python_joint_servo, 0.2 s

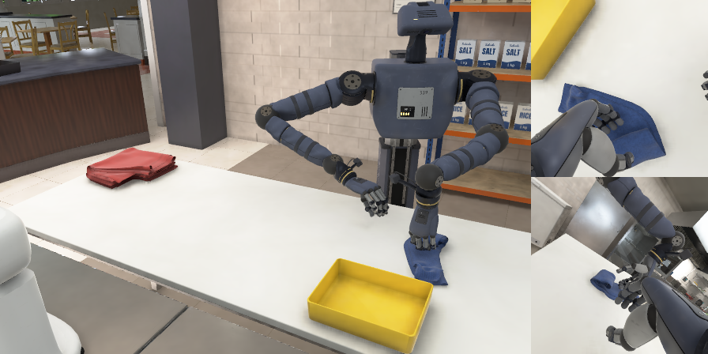R joints 40 73 -82 128 -18 -13 76, 410 -146 57, 31 35 -88, 59 65 47, 38, tips 15 20 124, 21 73 126, 4 73 125, -13 74 122, -28 76 109. L joints 74 -4 -83 47 74 -91 15, 541 -21 55, -56 40 -72, -59 41 69, 47, tips 15 -16 124, 21 -78 125, 4 -78 125, -13 -77 122, -28 -81 110. Torso joints 693. Base. Camera 1762 -345 783, -91 -12 -41, -11 99 -4
right.servo_j([0.704, 1.267, -1.437, 2.226, -0.315, -0.222, 1.326])
right.gripper.move(0.038)
right.move_thumb(0.015, 0.020, 0.124)
right.move_index(0.021, 0.073, 0.126)
right.move_middle(0.004, 0.073, 0.125)
right.move_ring(-0.013, 0.074, 0.122)
right.move_little(-0.028, 0.076, 0.109)
left.servo_j([1.288, -0.070, -1.453, 0.813, 1.298, -1.587, 0.265])
left.gripper.move(0.047)
left.move_thumb(0.015, -0.016, 0.124)
left.move_index(0.021, -0.078, 0.125)
left.move_middle(0.004, -0.078, 0.125)
left.move_ring(-0.013, -0.077, 0.122)
left.move_little(-0.028, -0.081, 0.110)
torso.move(0.693)
base.move(0.000, 0.000, 0.000)

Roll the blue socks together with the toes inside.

right.servo_j([0.704, 1.266, -1.438, 2.226, -0.315, -0.223, 1.325])
right.move_thumb(0.015, 0.021, 0.125)
right.move_middle(0.004, 0.074, 0.125)
left.servo_j([1.285, 0.013, -1.439, 0.975, 1.270, -1.540, 0.338])
left.gripper.move(0.048)
left.move_index(0.021, -0.077, 0.125)
left.move_ring(-0.012, -0.078, 0.122)
left.move_little(-0.028, -0.080, 0.110)
